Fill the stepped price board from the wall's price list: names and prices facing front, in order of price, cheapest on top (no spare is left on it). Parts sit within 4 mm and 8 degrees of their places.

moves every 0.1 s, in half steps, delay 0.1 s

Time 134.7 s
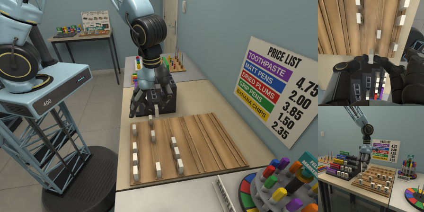C537 R493594376503600500401503486009t500483675i530600674m500515678r470598675e423444420

R494478605
R494484605500500503500i500497501r500498500
R492488605
R490492601
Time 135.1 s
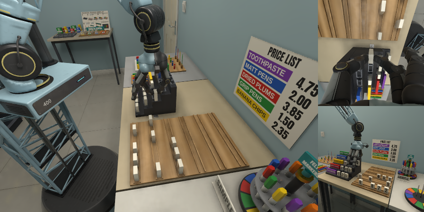C537 R492590400501600500401501486009t500483675i530597675m500515678r470595676e413442430

R488496590502500501500
R490500568
R493500545
R497500523
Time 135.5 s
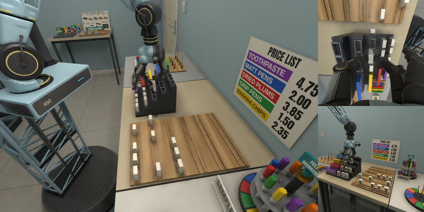C537 R490590417501600500401501486009t500482675i530596676m500514678r470594676e407441437

R498500509
hold
hold
hold
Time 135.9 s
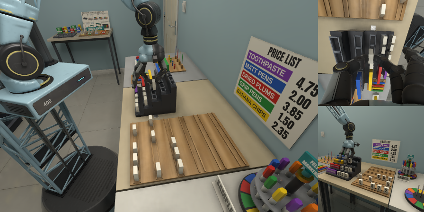C537 R490590419501600500401501486009t500482675i530596676m500514678r470594676e406441438

hold
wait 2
R496510499500500503500
R493520499501500506500
R496524499
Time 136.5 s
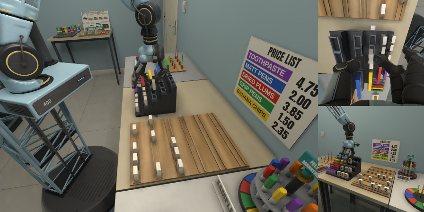C537 R489590419500600501401500486009t500482675i530596676m500514678r470594676e407442438

R498520499
R498516499
R500514500
R500514500
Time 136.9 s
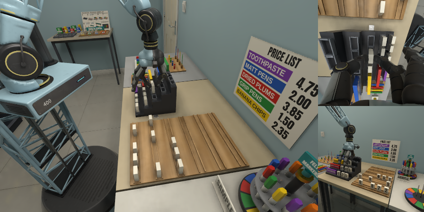C537 R488595419498600501401498486009t500482675i530596676m500514678r470594676e410444439

R500512500
R500510500
R500508500
hold
